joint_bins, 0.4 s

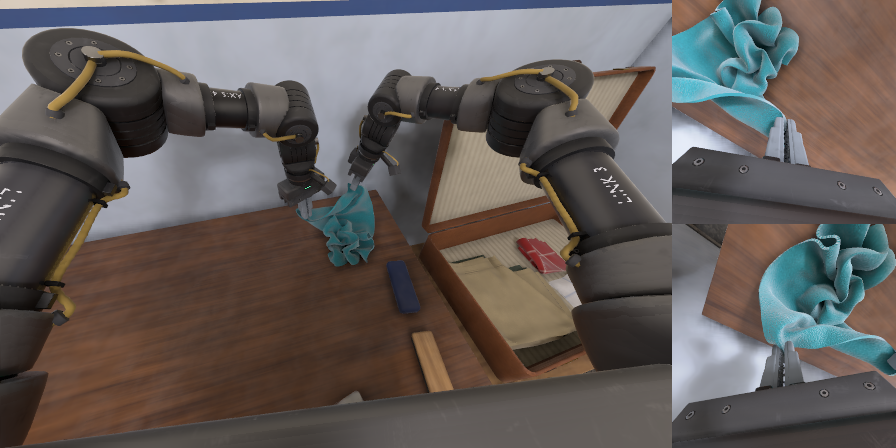R joints 103 14 -112 68 -61 18 91, 673 -122 263, 16 22 -96, -84 54 -1, 4. L joints 109 -1 -117 77 -67 24 25, 569 31 261, 1 -1 -100, -58 81 -1, 4. Torso joints 678. Base. Head -6 49. Camera 128 -8 711, 66 -7 -75, -10 -100 0

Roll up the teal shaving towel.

148 118 125 133 111 152 99 3 150 152 133 167 127 132 122 2 129 128 128 128 128 128
